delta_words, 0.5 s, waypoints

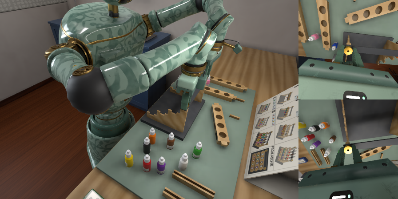R 128 362 434, 0 100 0, 45 -1 89, 23. L 240 362 615, 0 100 0, -62 0 -79, 25. Base. Camera 1347, 1 63 78, 100 -2 0

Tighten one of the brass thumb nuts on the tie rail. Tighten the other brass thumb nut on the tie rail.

R left 1 down 2 cw 69 close 8 L right 1 down 1 tipaway 1 cw 69 close 10 B500500500
